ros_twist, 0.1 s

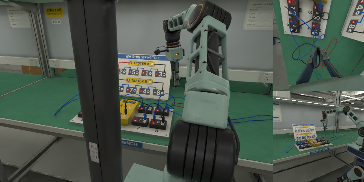R 645 148 1055, 8 -13 -99, 86 51 0, 12. Base. Camera -262 10 1357, 86 35 -37, 37 -93 -1

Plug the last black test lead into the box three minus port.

twist: {linear: {x: -0.029, y: 0.087, z: -0.004}, angular: {x: -0.28, y: -0.24, z: 0.75}}
gripper: {position: 0.000}
cmd_vel: {linear: {x: 0.000, y: 0.000}, angular: {z: 0.00}}
